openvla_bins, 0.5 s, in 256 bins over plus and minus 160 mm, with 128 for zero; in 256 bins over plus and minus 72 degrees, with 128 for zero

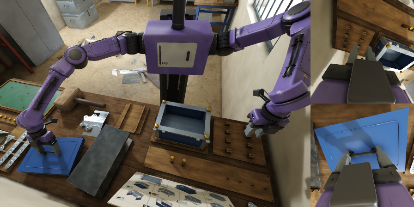R -533 242 738, 2 85 53, -100 -3 8, 78. L 374 111 558, 5 62 78, -99 -5 10, 27. Base. Camera 765, -4 -62 -78

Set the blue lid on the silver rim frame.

176 49 73 128 125 124 184 128 128 128 128 128 128 74 128 128 128
